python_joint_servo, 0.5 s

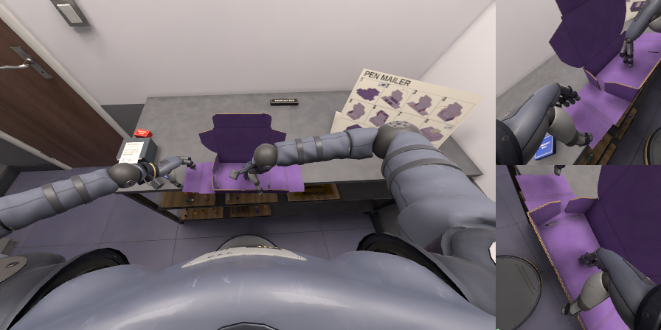R joints 67 29 -103 111 49 -67 65, 376 -39 840, -36 -15 -92, 81 43 -39, 96, tips 16 -9 123, 21 103 125, 4 106 125, -12 104 122, -28 102 103. L joints 37 72 -76 116 51 -21 31, 418 226 860, -4 -26 -96, -88 46 -9, 71, tips 15 -4 124, 21 -90 125, 4 -90 125, -12 -90 122, -27 -90 109. Torso joints 765. Base. Head -3 60. Camera 113 -4 1460, 50 -3 -87, -5 -100 0
right.servo_j([1.165, 0.501, -1.800, 1.933, 0.861, -1.176, 1.137])
right.gripper.move(0.096)
right.move_thumb(0.016, -0.009, 0.123)
right.move_index(0.021, 0.103, 0.125)
right.move_middle(0.004, 0.106, 0.125)
right.move_ring(-0.012, 0.104, 0.122)
right.move_little(-0.028, 0.102, 0.103)
left.servo_j([0.651, 1.262, -1.319, 2.017, 0.896, -0.369, 0.542])
left.gripper.move(0.071)
left.move_thumb(0.015, -0.004, 0.124)
left.move_index(0.021, -0.090, 0.125)
left.move_middle(0.004, -0.090, 0.125)
left.move_ring(-0.012, -0.090, 0.122)
left.move_little(-0.027, -0.090, 0.109)
torso.move(0.765)
base.move(0.000, 0.000, 0.000)
head.move(-0.052, 1.053)

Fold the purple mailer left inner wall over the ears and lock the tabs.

right.servo_j([1.160, 0.492, -1.804, 1.894, 0.906, -1.162, 1.098])
right.move_thumb(0.015, -0.005, 0.124)
right.move_index(0.020, 0.103, 0.125)
right.move_middle(0.006, 0.119, 0.123)
right.move_ring(-0.013, 0.105, 0.122)
left.servo_j([0.079, 1.219, -0.961, 2.274, -0.075, -0.684, 1.156])
left.move_index(0.021, -0.089, 0.125)
left.move_ring(-0.012, -0.091, 0.122)
left.move_little(-0.028, -0.093, 0.108)
head.move(-0.053, 1.052)
